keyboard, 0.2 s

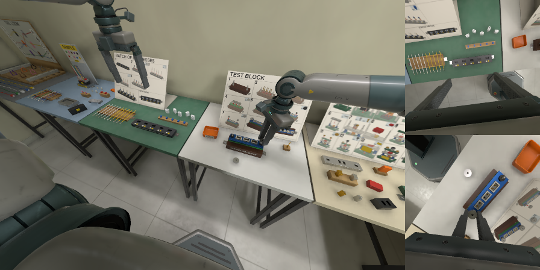R 272 455 400, 0 100 -1, -17 1 98, 25. L -289 251 537, 0 100 0, 94 0 -35, 128. Camera 1323, 0 73 69, 100 0 0

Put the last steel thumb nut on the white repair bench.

R> a1 q21 x15
